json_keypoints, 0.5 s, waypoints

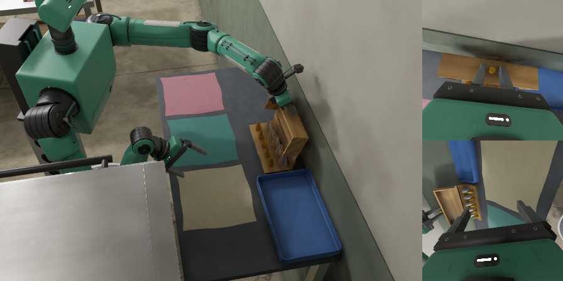R 528 -196 992, 68 24 -69, -60 -36 -71, 110. L 844 49 1070, 47 19 -86, 34 -94 -2, 31. Base. Camera 751 -1061 2126, -12 65 -75, 99 17 0
{"right": {"points": [446.5, -225.1, 1075.5, 567.2, -173.0, 1038.9, 489.1, -219.5, 946.0]}, "left": {"points": [787.1, 26.6, 1173.8, 852.4, 25.4, 1070.0, 835.0, 73.0, 1070.9]}, "base": [0.0, 0.0, 0.000]}

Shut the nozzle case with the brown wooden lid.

{"right": {"points": [446.5, -225.2, 1075.5, 567.2, -173.1, 1038.9, 489.1, -219.6, 945.9]}, "left": {"points": [788.2, 26.3, 1171.1, 853.3, 25.9, 1067.3, 836.3, 72.2, 1068.2]}, "base": [0.0, 0.1, 0.000]}
